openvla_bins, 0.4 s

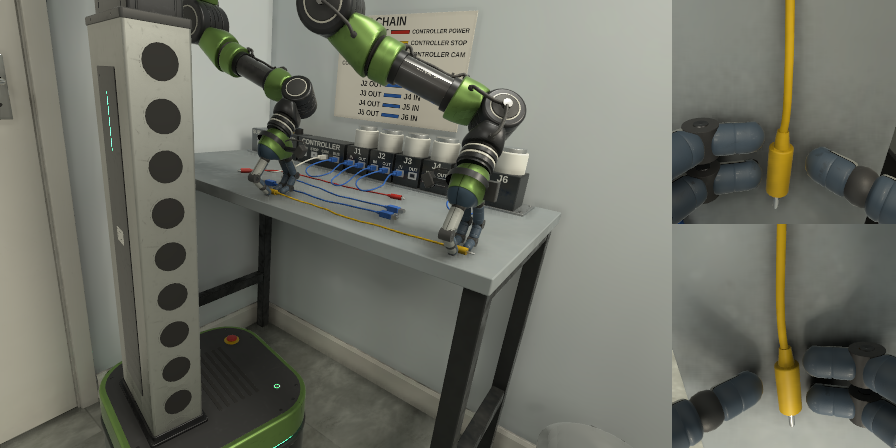R 205 50 674, -8 95 31, 61 -20 76, 21, tips 0 -20 128, 12 18 130, -12 19 131. L -147 -68 930, -9 95 31, -62 19 -76, 21, tips 0 20 128, 12 -19 131, -12 -19 131. Base. Camera 1062, 8 -94 -32

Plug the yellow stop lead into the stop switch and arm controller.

128 129 128 128 128 128 20 128 130 128 128 123 128 128 123 128 128 128 128 128 128 128 19 128 125 128 128 133 128 128 133 128 128 128 128
